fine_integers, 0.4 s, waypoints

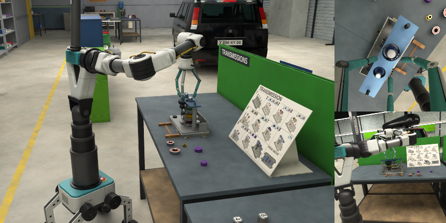R 349 -521 178, 0 -1 -100, -87 50 0, 71, tips 0 -46 200, 35 20 200, -34 20 200. Base. Camera -876 -1723 665, 64 70 -32, 74 -67 0
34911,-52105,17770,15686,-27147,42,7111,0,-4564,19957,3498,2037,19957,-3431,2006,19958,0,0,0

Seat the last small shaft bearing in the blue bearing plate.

28943,-55451,21942,11711,-29086,17,4860,0,-3293,19955,2500,1482,19962,-2544,1442,19962,5,7,-1
